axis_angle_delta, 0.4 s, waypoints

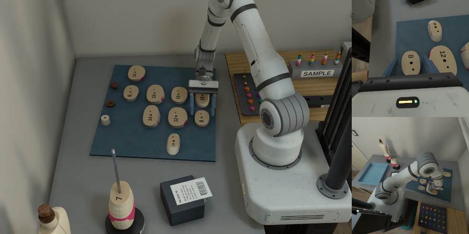R 263 -285 47, 8 73 -68, 99 -10 0, 68. Base. Camera 404 871 1153, -2 -72 -70, -100 4 0

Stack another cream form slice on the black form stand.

position: 0.0 0.1 -2.3; rotation: 0.75 0.32 -0.58 0.3
